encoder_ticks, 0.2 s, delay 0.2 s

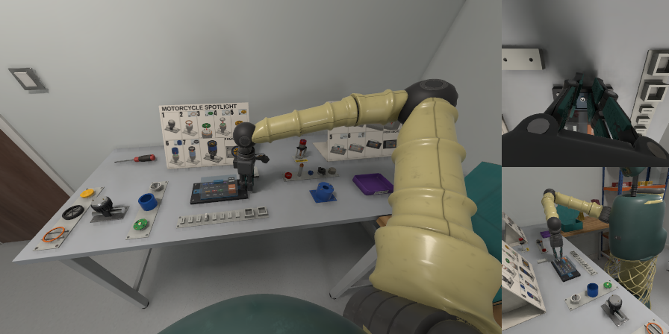R joints 120 50 59 123 103 74 6, 607 -187 33, 0 0 -100, -88 48 0, 19. Torso joints 494. Base. Head -20 39. Camera 131 -30 534, 73 -27 -63, -34 -94 0
3418,2613,2721,3451,3217,2894,2111,19,494,0,0,2048,1820,2492

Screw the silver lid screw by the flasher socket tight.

3393,2613,2746,3429,3211,2908,1581,15,494,0,0,2048,1820,2491
